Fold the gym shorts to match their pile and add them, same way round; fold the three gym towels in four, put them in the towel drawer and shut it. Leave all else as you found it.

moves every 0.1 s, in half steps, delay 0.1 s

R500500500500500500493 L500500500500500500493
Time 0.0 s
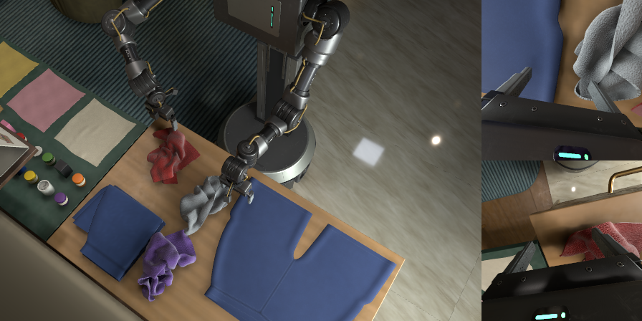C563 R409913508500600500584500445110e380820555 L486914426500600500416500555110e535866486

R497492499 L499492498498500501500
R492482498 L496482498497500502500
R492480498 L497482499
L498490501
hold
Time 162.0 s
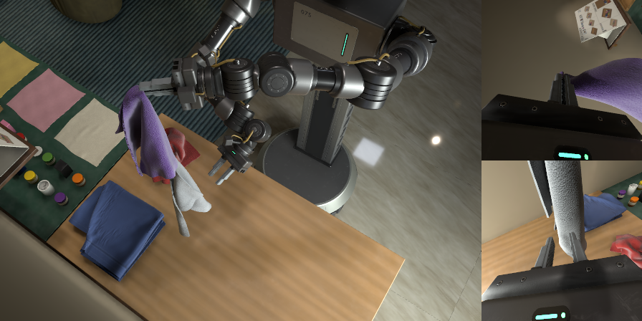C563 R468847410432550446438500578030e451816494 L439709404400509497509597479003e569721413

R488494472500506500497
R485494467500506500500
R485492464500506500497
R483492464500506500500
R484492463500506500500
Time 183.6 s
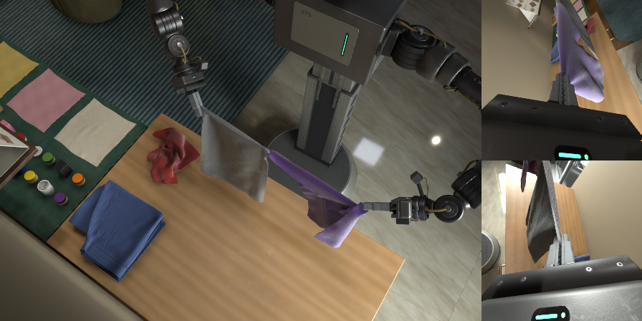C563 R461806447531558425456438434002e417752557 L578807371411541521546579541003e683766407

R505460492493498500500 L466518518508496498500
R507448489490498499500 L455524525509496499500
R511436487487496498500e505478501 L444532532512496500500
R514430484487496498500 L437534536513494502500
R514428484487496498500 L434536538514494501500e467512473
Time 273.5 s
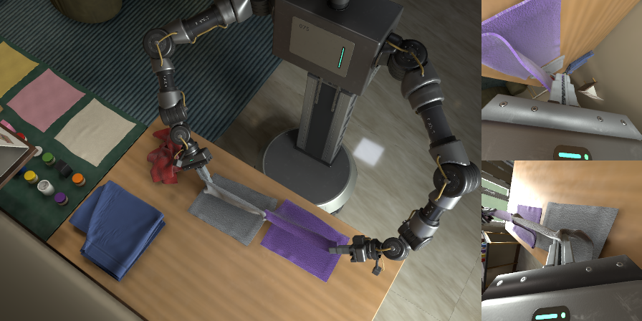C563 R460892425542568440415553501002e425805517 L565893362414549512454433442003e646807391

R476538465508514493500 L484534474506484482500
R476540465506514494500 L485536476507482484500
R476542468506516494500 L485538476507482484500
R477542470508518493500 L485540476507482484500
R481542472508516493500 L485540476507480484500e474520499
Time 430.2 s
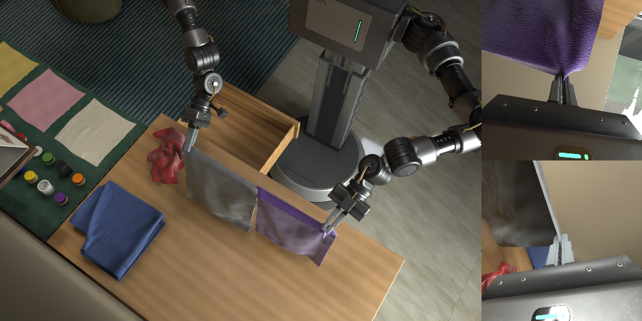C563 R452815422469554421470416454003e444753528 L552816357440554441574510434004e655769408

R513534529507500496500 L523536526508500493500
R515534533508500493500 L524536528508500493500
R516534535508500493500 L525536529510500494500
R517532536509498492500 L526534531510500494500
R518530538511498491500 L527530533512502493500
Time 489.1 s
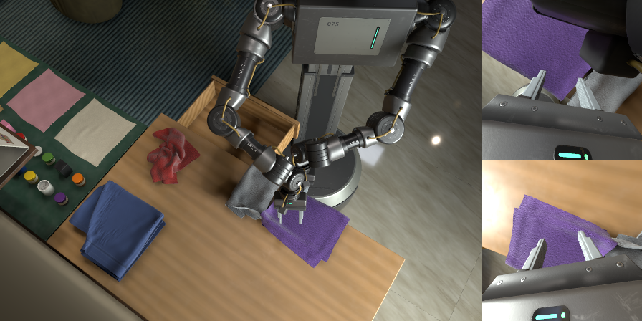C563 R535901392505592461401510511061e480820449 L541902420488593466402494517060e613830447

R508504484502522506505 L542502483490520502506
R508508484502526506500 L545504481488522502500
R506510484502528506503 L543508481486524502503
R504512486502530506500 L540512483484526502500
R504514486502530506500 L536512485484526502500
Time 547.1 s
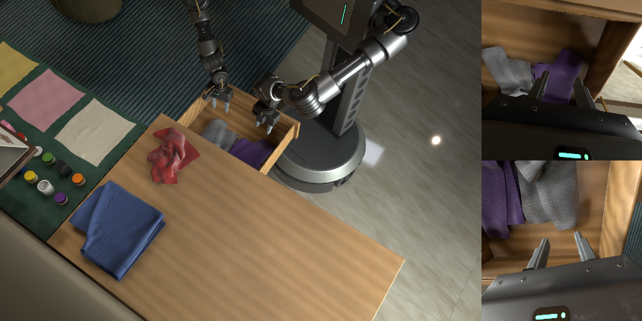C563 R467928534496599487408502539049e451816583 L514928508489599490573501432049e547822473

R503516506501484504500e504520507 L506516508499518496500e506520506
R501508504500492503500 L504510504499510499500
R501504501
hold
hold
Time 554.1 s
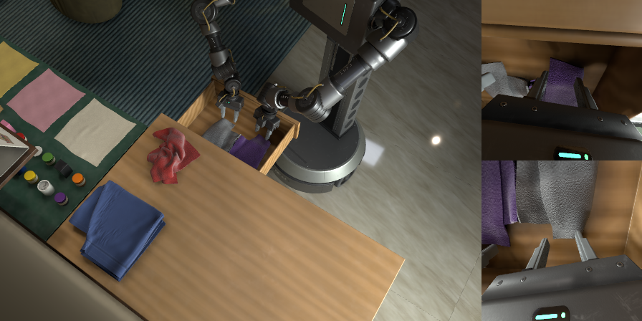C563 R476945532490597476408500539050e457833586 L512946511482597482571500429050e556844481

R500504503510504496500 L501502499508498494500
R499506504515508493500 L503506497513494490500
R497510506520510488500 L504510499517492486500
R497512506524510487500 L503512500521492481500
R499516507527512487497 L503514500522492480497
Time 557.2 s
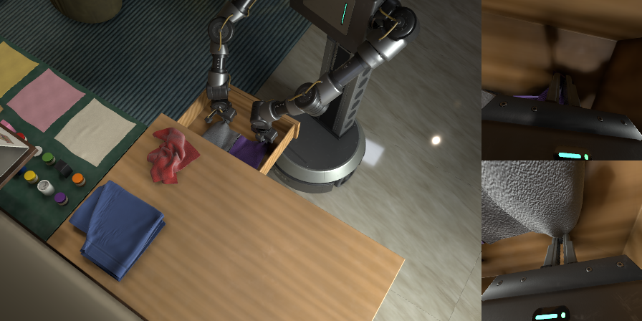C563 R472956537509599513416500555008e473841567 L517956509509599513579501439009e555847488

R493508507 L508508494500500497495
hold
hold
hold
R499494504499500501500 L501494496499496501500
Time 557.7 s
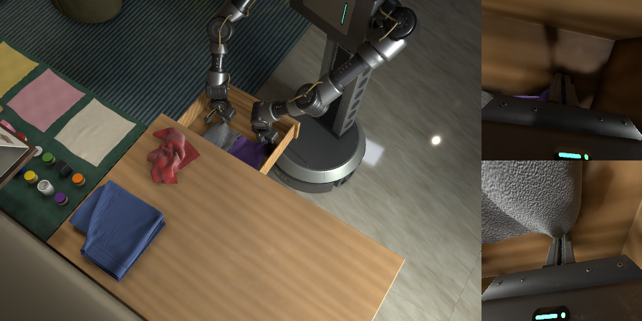C563 R472956537509599512416500555004e472841568 L518956509510599513579500439005e555847488

R501478504497500503500 L499478496496492504500
R501460501494504503500 L496460496493486504500
R503446500493510504500 L497448494492480506500
R497440500490522504500 L501442493492472506500
R494444500490532504500 L507444490493466507500e519482449
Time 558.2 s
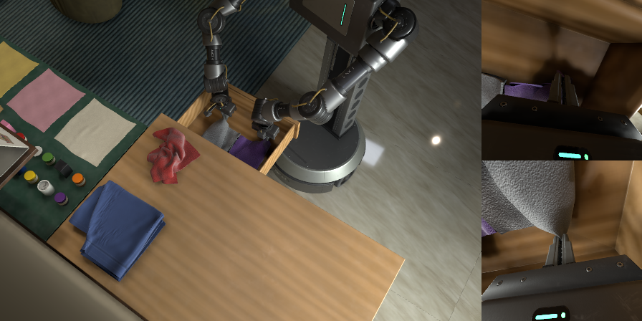C563 R472945538505600506423500563004e462833576 L517944507503600507589501454005e559844476

R489448500492538503500 L510448487494462506500
R486452500492538503500 L510452484494462506500
R486456500493538502500 L511458486494462506500
R489458500493538502500 L510460487496464504500
R490462502494538500500 L510462487499464504500
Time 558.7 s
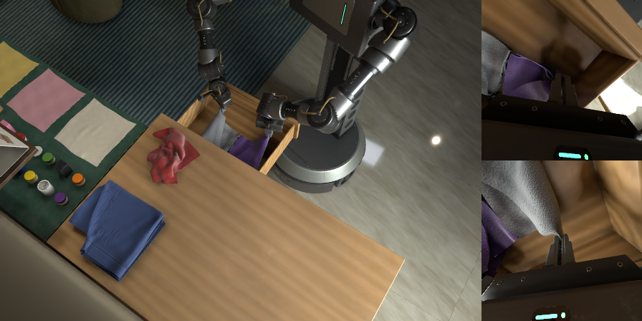C563 R469933538503600498446503584004e454827587 L520933504496600503598504482005e565841465

R490464502494538497500e482482527 L510462487500464506500
R490466502496538496500 L510466487500466506500
R492464500496538496500 L508466483501466504500e512484473
R492468500496538496500 L508468483501466504500e505472472
R490468502496538499500 L507468484501466504500e501466470
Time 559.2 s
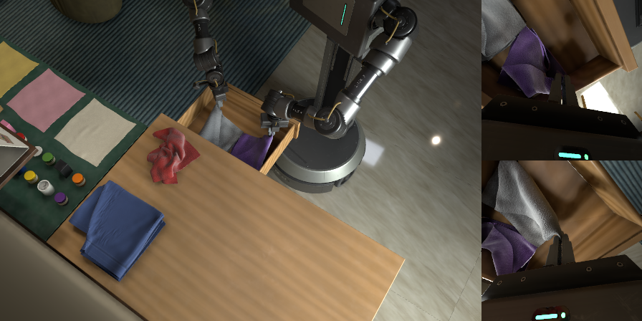C563 R466924538504600492477509597004e450823594 L522924500491600501599509514005e569838458

R490470502496538499500 L508470486501466504500e500466475
R490468502496540496500 L508470483501464504500e500464475
R492470500496538496500 L507468482501464504500e501464476
R490470499497538497500 L507468482501466504500e504472479
R490466499496538499500 L507466479501466504500e504470479
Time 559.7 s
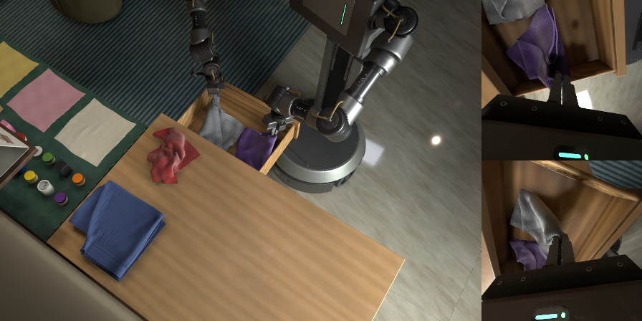C563 R464916538503599487512512599004e448821600 L524916495487599499589512544005e570829451

R490466499494538497500 L508468480501466504500e501464479
R491464497494538497500 L507466479500466506500e497454480
R490462499496538496500 L507462479500466506500e497452480
R491460497497538494500 L505460477503466503500e504460479
R491460497498538493500 L507458476506468503500e510458476
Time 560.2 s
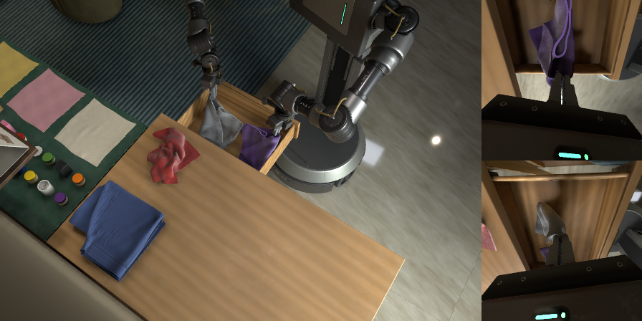C563 R461905537501598482548515587004e446817605 L525905489483598496569515571004e570819446

R491456494498538493500 L507456473507470504500e512450473
R490454493497538492500 L504454470507470504500e518450470
R489452492497538492500 L502452469507470504500
R489452492498538490500 L501450467507470504500
R489450489497538492500 L501450465509472506500
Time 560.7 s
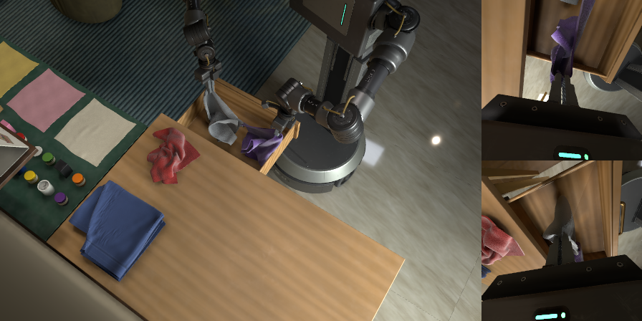C563 R458894536502598480573513567004e444812607 L526894482480598497550512586004e575808439

R489448489497538492500 L499448463509472506500
R490446487497536492500e491462497 L499448463507470504500e528456477
R490444487498536490500e491452494 L497444460507470504500e522438480
R490442487498538490500e493450493 L495444462509470503500e525442480
R488442486497538492500e493448493 L494442461509470503500e529452484
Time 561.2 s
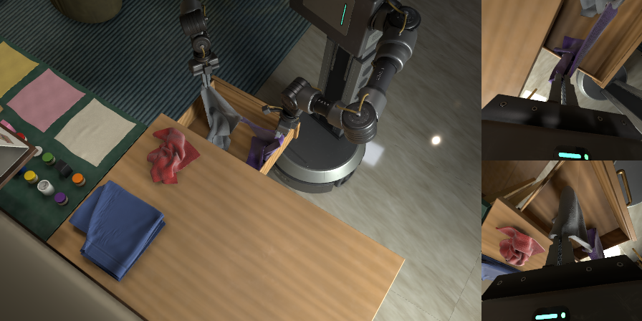C563 R455880533502597477592507539004e442802607 L525880472477597499525507597004e583795432

R490442485498536493500e496452493 L494442460507474504500e527458484
R491438483498536493500e497448486 L491438458506476503500
R493436482500534494500e498444487 L489436456506478503500e511474497
R490434482500534494500e498436487 L487434454506478503500e524456493
R488432480500534494500e501438487 L485432452506478503500e521436495
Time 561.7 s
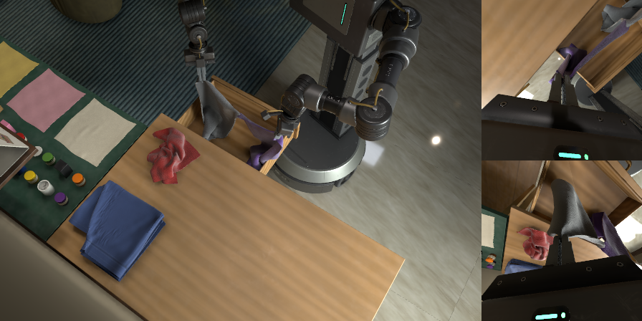C563 R453864528500597475600502509004e442788604 L523864461475597499504502600004e589785429

R490428479498534493500e504434487 L484428451506478503500e520430500
R490426479497534494500e508428486 L485428452506478500500e516444501
R490428479499534496500e511426486 L484428454506478500500e513446504
R487426479497534494500e513436487 L484426454506478503490e513440507
R485426478496534496500e514440491 L485426458504476504500e516446507
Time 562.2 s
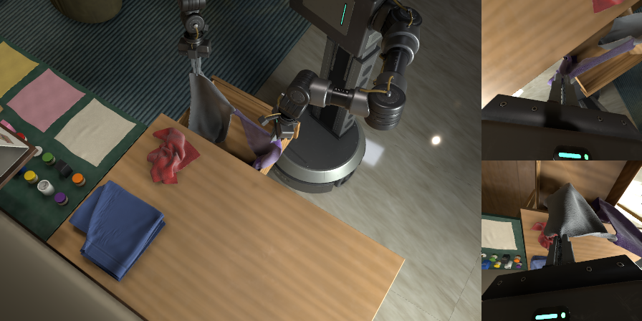C563 R450845523497596473598497478004e444770601 L518845449473596499484496599004e593769430

R485426478491532497500e514444497 L485426461503474508500e518460504
R484424476489532497500e513452501 L487424462502470513500e520468503
R483424475487532499500e511462503 L487422462502470513500e521462504
R483426475487530499500e511466500 L488426463502470513500e520452511
R481422473487530499500e514460497 L485422463502470513500e517450514
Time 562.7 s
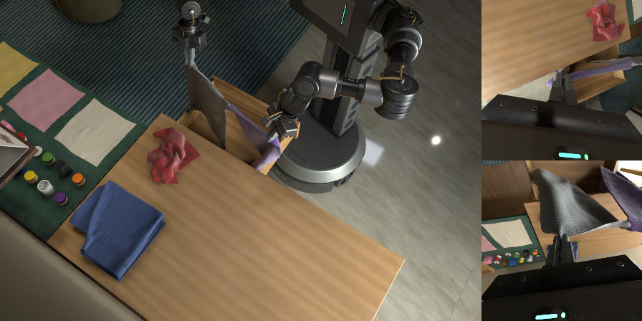C563 R445826516491593466587491452004e447758600 L514826439465593494461491591004e599758432

R481424476489530500500e520450497 L488424466502470513500e514460511
R481426476489528500500e521450495 L488426469500472511500
R483434478489526500500 L492436473502476510500
R487448482492522500500 L493448479500480508500
R489464489494516500500 L494462486500484506500
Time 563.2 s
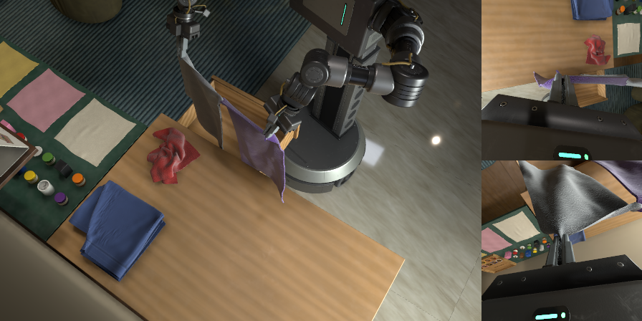C563 R441808510482590460573485433004e452748599 L512807431458589486441485580004e601750434

R494480494 L496480493500492503500
hold
R500500500
hold
hold
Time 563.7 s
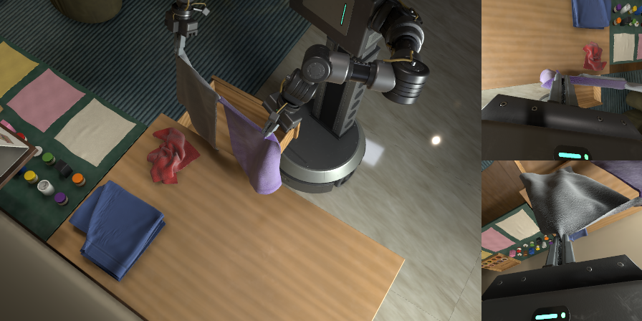C563 R440806509481589459572484432004e452747598 L511806430457589485440484578004e601749435

hold
hold
hold
hold
hold
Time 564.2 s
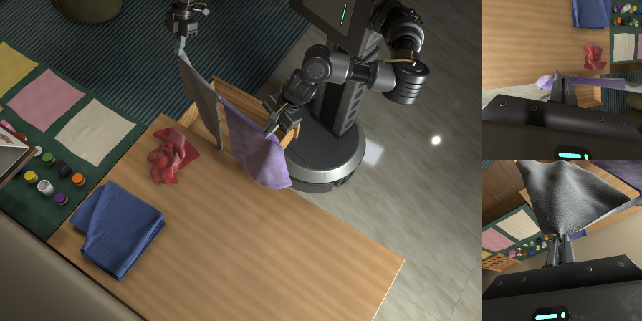C563 R440806509481589459572484432004e452747598 L511806430457589485440484578004e601749435

hold
hold
hold
hold
hold
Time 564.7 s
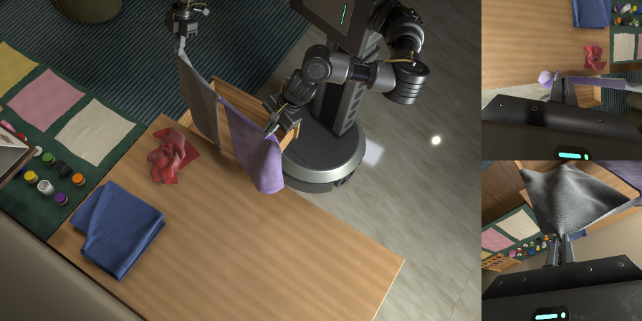C563 R440806509481589459572484432004e452747598 L511806430457589485440484578004e601749435

hold
hold
hold
hold
hold
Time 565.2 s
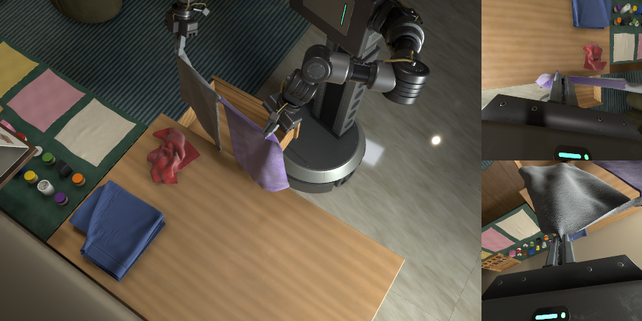C563 R440806509481589459572484432004e452747598 L511806430457589485440484579004e601749435

hold
hold
hold
hold
hold
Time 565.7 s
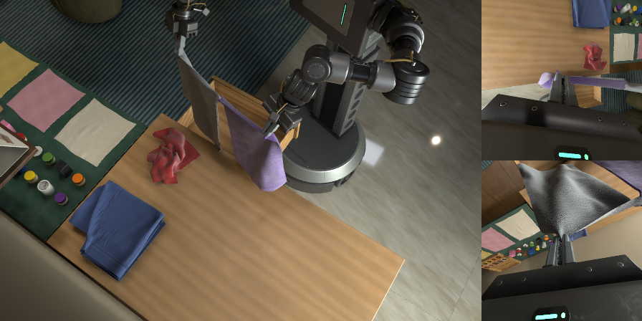C563 R440806509481589459572484432004e452747598 L511806430457589485440484579004e601749435

hold
hold
hold
hold
hold
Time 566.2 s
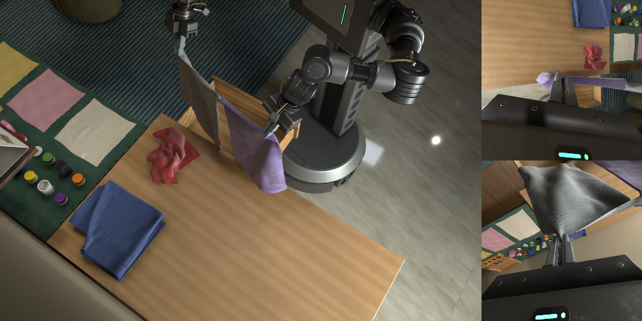C563 R440806509481589459572484432004e452747598 L511806430457589485440484579004e601749435

hold
hold
hold
hold
hold
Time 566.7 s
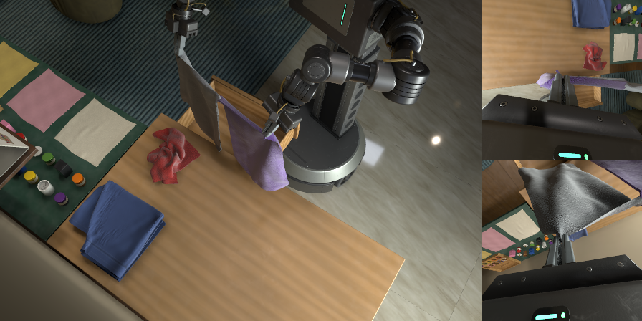C563 R440806509481589459572484432004e452747598 L511806430457589485440484578004e601749435

hold
hold
hold
hold
hold
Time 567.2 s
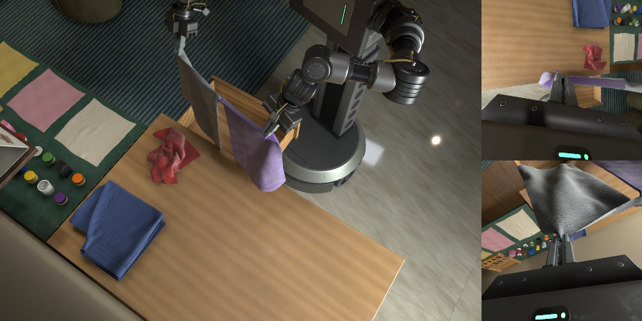C563 R440806509481589459572484432004e452747598 L511806430457589485440484579004e601749435

hold
hold
hold
hold
hold
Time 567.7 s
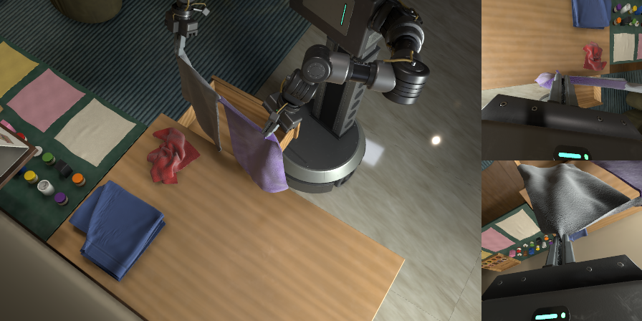C563 R440806509481589459572484432004e452747598 L511806430457589485440484579004e601749435

hold
hold
hold
hold
hold
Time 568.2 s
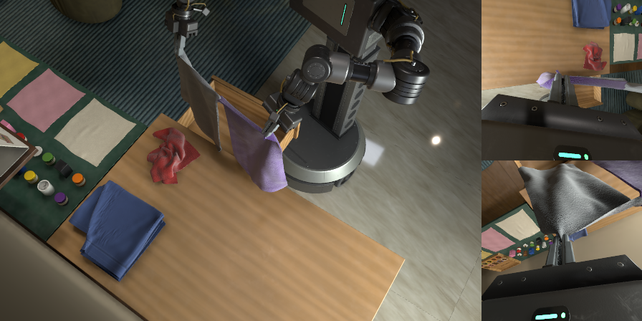C563 R440806509481589459572484432004e452747598 L511806430457589485440484579004e601749435

hold
hold
hold
hold
hold
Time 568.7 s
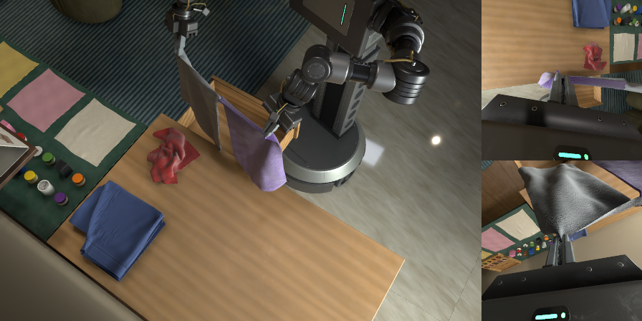C563 R440806509481589459572484432004e452747598 L511806430457589485440484579004e601749435

hold
hold
hold
hold
hold
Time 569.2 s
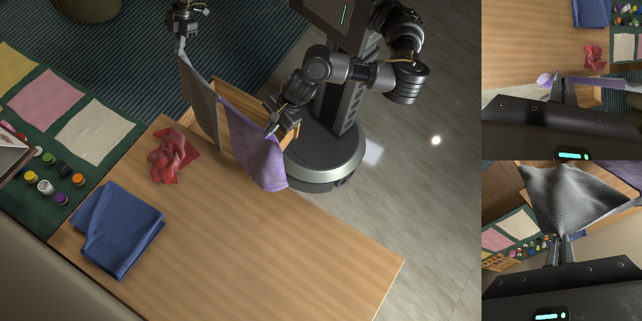C563 R440806509481589459572484432004e452747598 L511806430457589485440484579004e601749435

hold
hold
hold
hold
hold
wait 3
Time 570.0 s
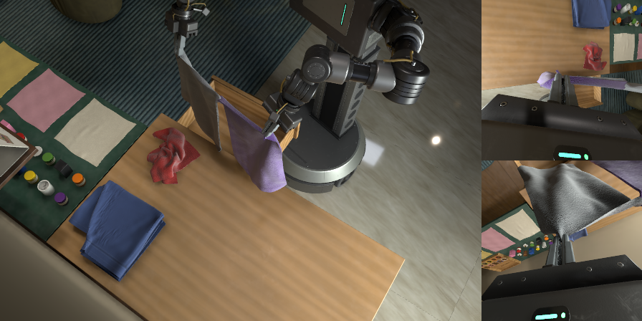C563 R440806509481589459572484432004e452747598 L511806430457589485440484579004e601749435

hold
hold
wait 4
R499496501497502503500 L501498499497498503500
R499496501493502507500 L503496497494498509500
R497494503489500511500 L503494497490500513500
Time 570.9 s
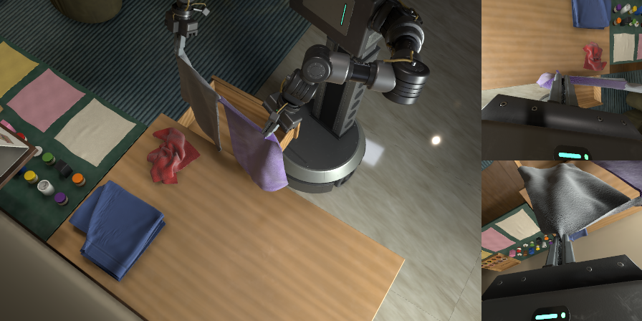C563 R440806509479588458572485432004e452747599 L511806430455588483440484579004e602749434

R497492503485500516500 L504492496486500514500
R494490503482500519500 L503490494483498517500
R494490503482502519500 L503490491482498522500
R494492503485502519500 L503492491483500520500
R494492503485500519500 L504494493483500517500
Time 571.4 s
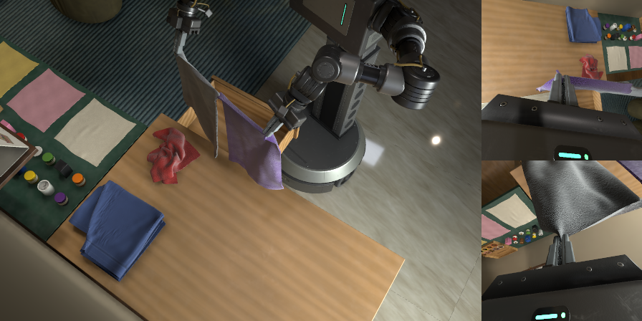C563 R439804510467578447574486434004e450750606 L512804429443578473442486580004e610752431

R496492501488500516500 L504494493487498513500
R497494503490500510500 L504494496492498509500
Re500496508
L501500499496500501500
hold
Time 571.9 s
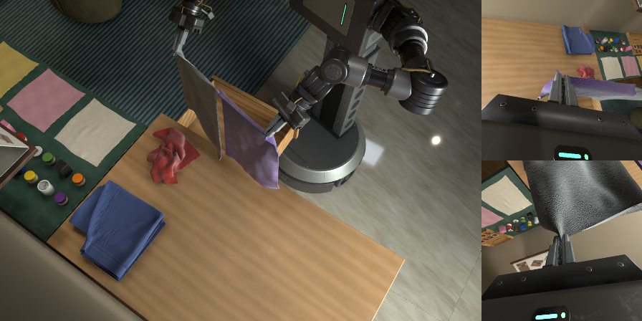C563 R438803510460569440575487436004e449751610 L512803428436570467444487582004e613754430

R499500501 L503500497500498500500
hold
L503500497
hold
hold
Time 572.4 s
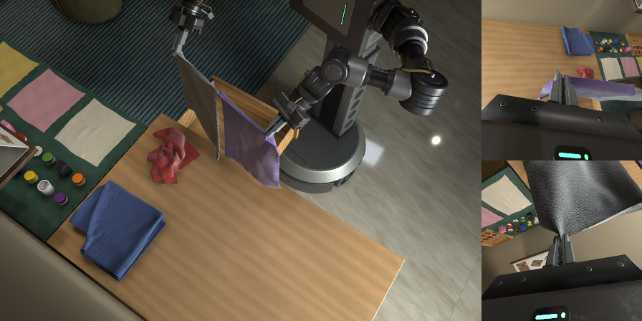C563 R438803510461570440575487436004e449751610 L512803428436569467444487582004e613754430

hold
R499498501 L503496497
R497486503e501486499 L503486497e500478503
R497472503e501470499 L501472499e500464503
R499462504e501460499 L503462500e499458501
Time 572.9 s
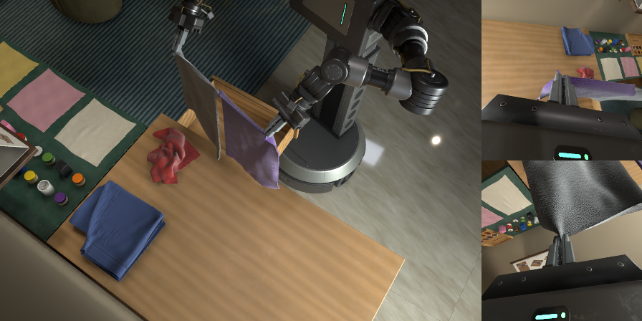C563 R438801510461570440575487436004e449748610 L512801427436569467444487582004e614751430

R500466503e501464499 L503466500e499464501
R500478503e501478499 L503480497e500478500
hold
hold
hold
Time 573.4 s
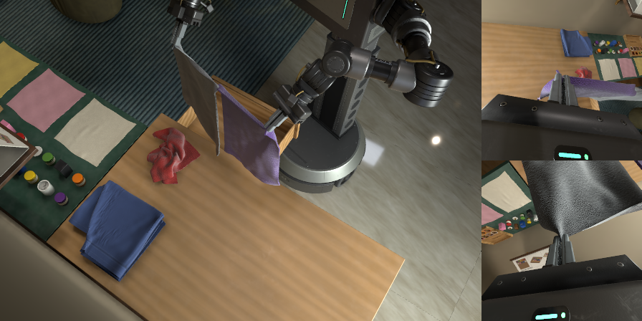C563 R438795510461570440575487436004e449743610 L512795428436569467444487582004e614746430

hold
hold
hold
hold
hold
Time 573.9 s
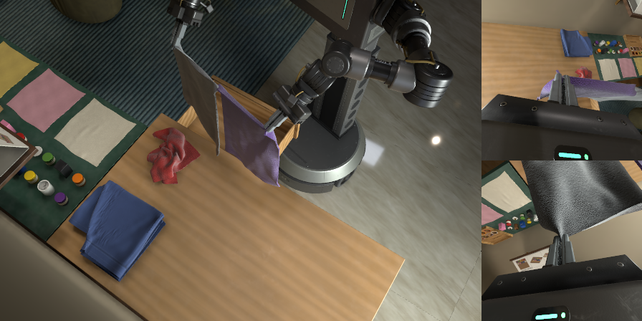C563 R438795510461570440575487436004e449743610 L512795428436569467444487582004e614746430

hold
hold
hold
hold
hold
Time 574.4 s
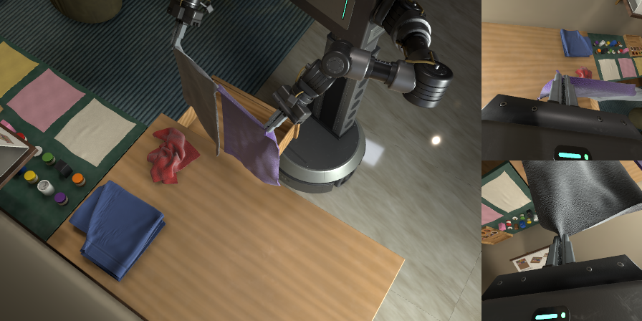C563 R438795510461570440575487436004e449743610 L512795428436569467444487582004e614746430

hold
hold
hold
hold
hold
B500500502
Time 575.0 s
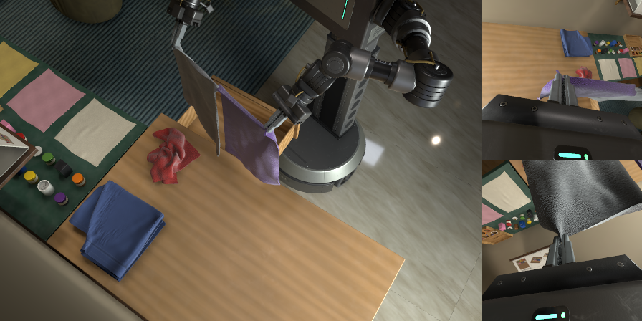C563 R438795510461570440575487436004e449743610 L512795428436569467444487582004e614746430

B501500510
B502500521
L504500496 B504500534
R501500496 L507500493 B505500545
B506500555
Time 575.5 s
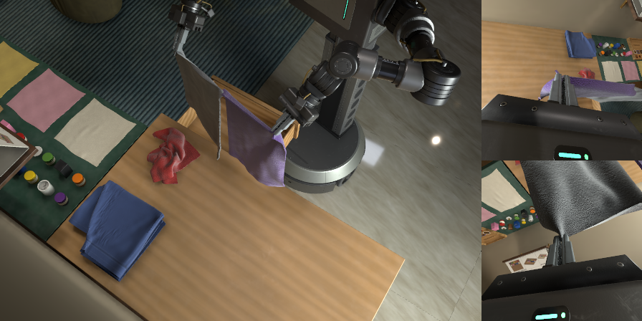C563 R442795499465569437580487441004e446743596 L522795422439569462438487577004e626746432

R502500496 L508500493 B506500563
L508500497 B507500569
B507501575
B508501578
R501500502 B508501578
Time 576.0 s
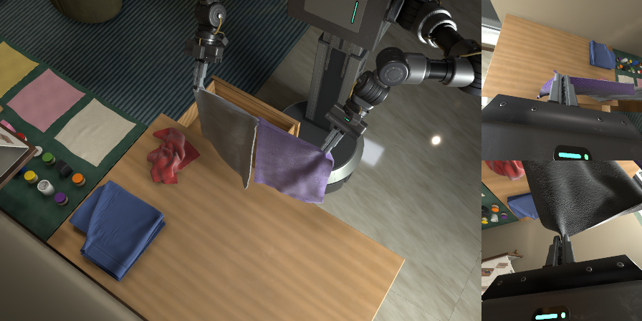C563 R465795460482570431592487463004e444743553 L562795406450569448421487559004e661746443

B508501578
B508501577
R499498503 B508501571
B507501565
B506500559
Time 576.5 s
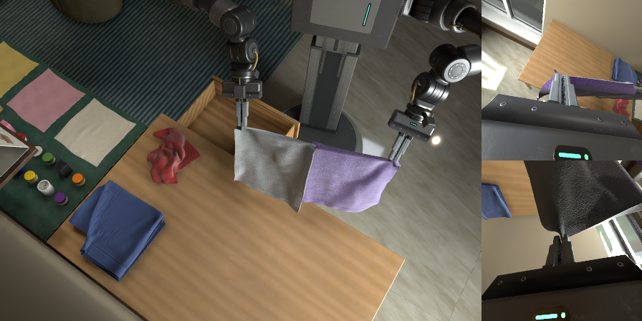C563 R500795426501570428599487489004e454743511 L608795401466569436407487535004e693746463

B505500550
B504500539
R494500503 L498500500 B503500529
R492500503 B501500516
R490500504 L496498500 B502500506
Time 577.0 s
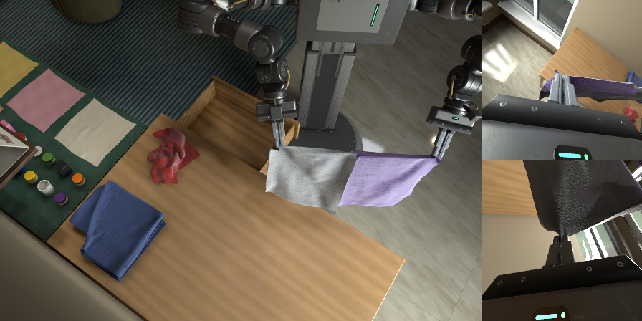C563 R523795412512570429599487505004e462743492 L633795404476569432403487521004e705746476

B510500500
B524500499
L502504492 B537500499
B547500499
B555500499
